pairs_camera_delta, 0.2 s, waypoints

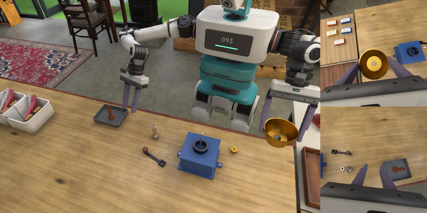R -143 5 996, -21 90 39, -77 -40 49, 46. L 392 86 705, -10 93 35, -92 -23 33, 102. Base. Camera 1695, -7 -72 -69

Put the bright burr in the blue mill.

R: position x=+44 y=+17 z=-20 rotation rx=-0.5 ry=-4.7 rz=-4.5 | L: position x=+0 y=+0 z=+0 grip=-10 | base forward=+0 left=+0 turn_left=+0.0
